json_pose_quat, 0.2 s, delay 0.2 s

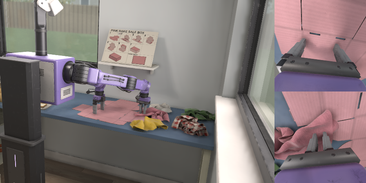R 604 -447 23, 0 0 -100, 6 100 0, 20. L 488 -136 17, 0 0 -100, 100 -6 0, 94. Base. Camera -1036 -935 629, 92 30 -25, 33 -94 7
{"right": {"position": [0.604, -0.447, 0.023], "rotation": [0.002, -0.029, -1.000, 0.000], "gripper": 0.020}, "left": {"position": [0.488, -0.136, 0.017], "rotation": [0.000, 0.729, 0.685, 0.002], "gripper": 0.094}, "base": [0.000, 0.000, 0.000]}

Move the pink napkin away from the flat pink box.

{"right": {"position": [0.603, -0.447, 0.017], "rotation": [0.001, -0.029, -1.000, 0.002]}, "left": {"position": [0.488, -0.135, 0.012], "rotation": [0.001, 0.729, 0.685, 0.002]}}
